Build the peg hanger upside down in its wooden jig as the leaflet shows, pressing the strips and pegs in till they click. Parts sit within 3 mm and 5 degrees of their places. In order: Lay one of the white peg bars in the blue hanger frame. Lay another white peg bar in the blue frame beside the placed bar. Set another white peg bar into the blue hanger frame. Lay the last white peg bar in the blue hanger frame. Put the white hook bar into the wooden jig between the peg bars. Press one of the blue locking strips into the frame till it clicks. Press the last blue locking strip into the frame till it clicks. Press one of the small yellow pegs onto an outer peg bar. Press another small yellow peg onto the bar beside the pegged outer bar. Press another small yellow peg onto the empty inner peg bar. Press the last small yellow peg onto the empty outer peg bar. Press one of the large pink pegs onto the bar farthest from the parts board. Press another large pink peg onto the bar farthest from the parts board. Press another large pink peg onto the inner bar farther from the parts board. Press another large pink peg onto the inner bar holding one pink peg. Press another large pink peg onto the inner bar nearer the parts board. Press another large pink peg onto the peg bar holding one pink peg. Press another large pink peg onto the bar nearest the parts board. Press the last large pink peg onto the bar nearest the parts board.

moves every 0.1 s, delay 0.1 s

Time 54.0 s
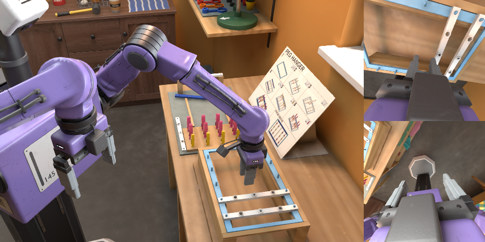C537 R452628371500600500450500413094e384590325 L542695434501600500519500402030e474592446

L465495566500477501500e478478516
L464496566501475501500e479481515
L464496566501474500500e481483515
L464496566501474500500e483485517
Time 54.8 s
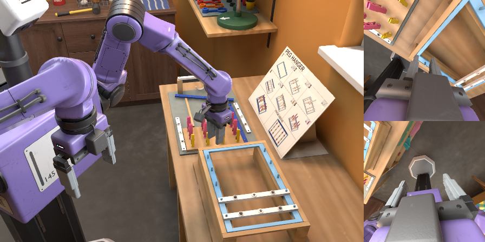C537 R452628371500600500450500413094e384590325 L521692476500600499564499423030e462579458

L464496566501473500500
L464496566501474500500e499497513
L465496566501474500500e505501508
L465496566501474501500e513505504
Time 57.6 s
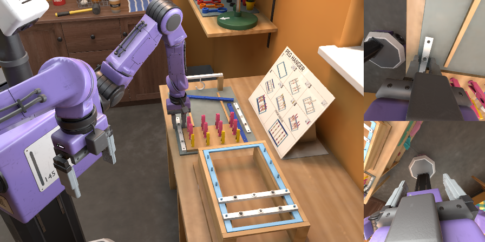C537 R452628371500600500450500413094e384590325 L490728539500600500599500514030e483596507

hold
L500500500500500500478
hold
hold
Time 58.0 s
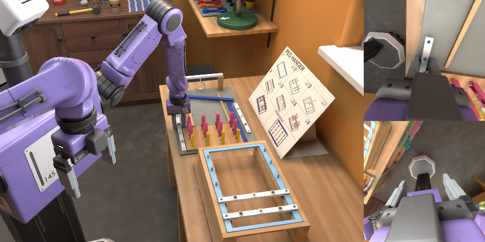C537 R452628371500600500450500413094e384590325 L490729538500600500599500514015e483596507

hold
L500499500
L500493500
L500485500
L501469499
L501453498500501500500
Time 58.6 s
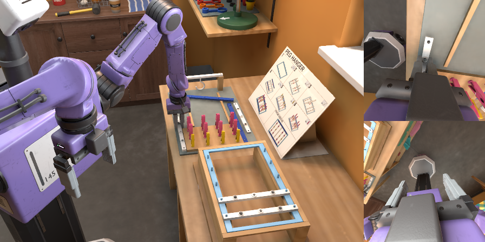C537 R452628371500600500450500413094e384590325 L490726539500600500599500514015e482593504

L503440495500506500500
L506433491500512500500
L511436485500518500500e478474442
L517444478500522500500
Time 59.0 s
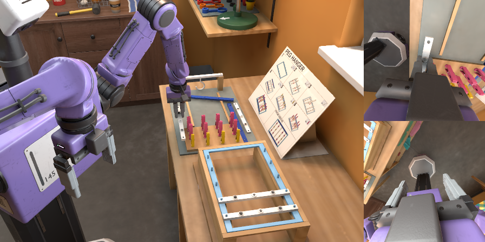C537 R452628371500600500450500413094e384590325 L491711537500600500600500509015e478586492

L525462469499524501500
L533477461499525501500
L538490455499526501500
L540496452500527500500
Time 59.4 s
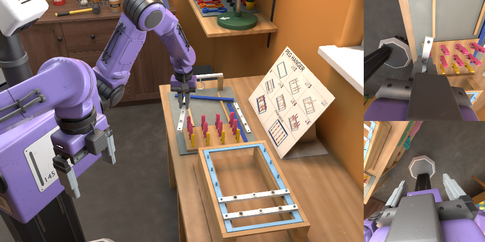C537 R452628371500600500450500413094e384590325 L498696529500600500599500484015e472581477

L540498450500527500500
L540499450500527499500
L541499450499527500500
L541500450499527500500
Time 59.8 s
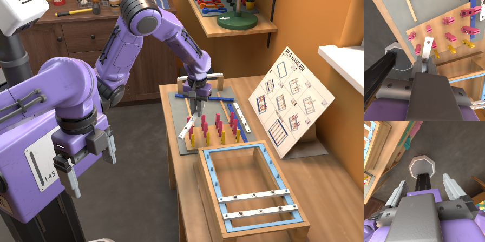C537 R452628371500600500450500413094e384590325 L510695514500600501590501457015e470581469

L542500450499526500500e506507483
L542500450499526499500e507508484
L541499450499527499500
L541499450499527499500
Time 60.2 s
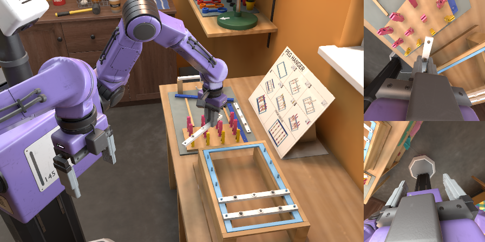C537 R452628371500600500450500413094e384590325 L522695498499600501574501433015e472583463

L541499450499527500500
L541499450500527500500
L541499450500527500500
L541499450500526499500
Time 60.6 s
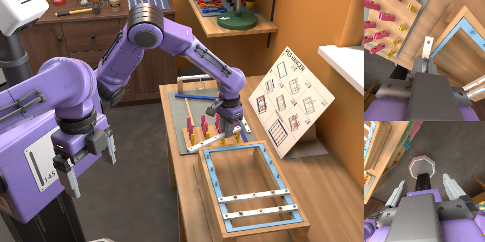C537 R452628371500600500450500413094e384590325 L535695482500600500551501414015e475586460

L541500450499525499500
L540501451499523500500e519520489
L536504456499517500500
L530507463500512500500
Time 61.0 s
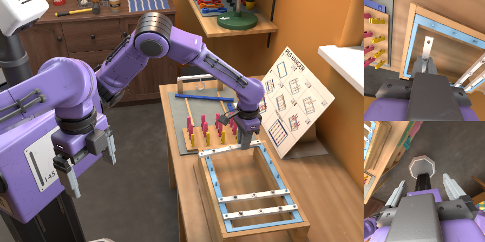C537 R452628371500600500450500413094e384590325 L548695466500600500525500403015e480591456

L520510475
L511511486
L505509495
hold
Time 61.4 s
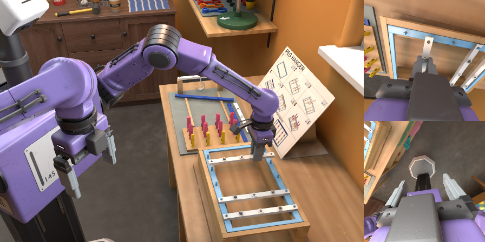C537 R452628371500600500450500413094e384590325 L555697456499600501515501401015e485597453

hold
hold
hold
L499501500
L499504500
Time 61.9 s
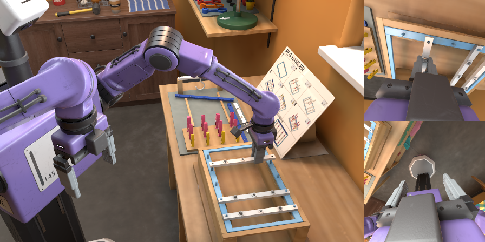C537 R452628371500600500450500413094e384590325 L556699456500600500515500401015e485598453

L499507500
L500510500
L500512500
L500513500
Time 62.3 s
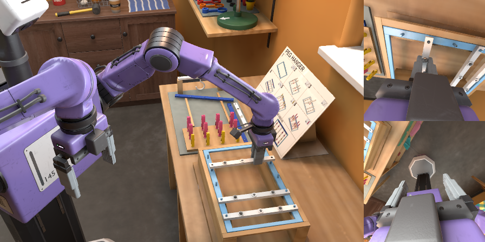C537 R452628371500600500450500413094e384590325 L555701456500600500515501401015e486599453

L500511500
L500508500
L500505500
hold
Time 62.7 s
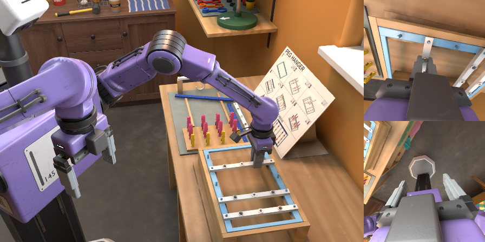C537 R452628371500600500450500413094e384590325 L556704456500600500515500401015e487600453

hold
hold
L499501500500500500515
hold
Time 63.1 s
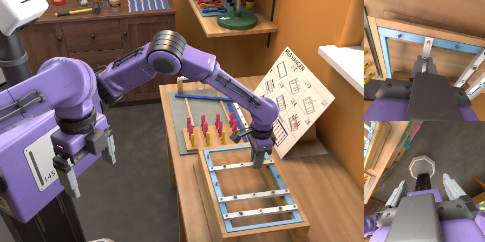C537 R452628371500600500450500413094e384590325 L556705456500600500515500401015e488601453

hold
L500500500
L500499500
L500493500
L500487502
